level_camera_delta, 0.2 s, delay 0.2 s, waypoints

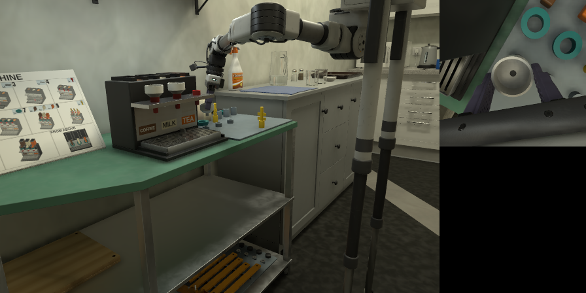R -54 193 1288, -24 97 -2, -11 -1 99, 55. Base. Camera 1103, -1 27 96, 100 3 0

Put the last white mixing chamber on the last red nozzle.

R518421464500510500490 B500500500
